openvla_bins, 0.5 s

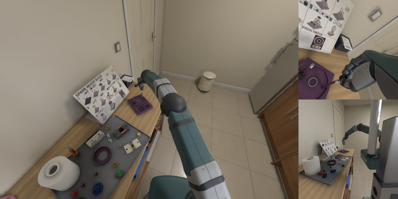R -63 -97 966, 5 63 77, -41 -69 60, 9, tips 15 34 124, 24 59 125, 6 58 125. Base. Camera 780, 0 -70 -71

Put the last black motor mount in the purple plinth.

129 134 134 128 128 128 0 128 128 128 128 128 128 128 128 128 128 128 128
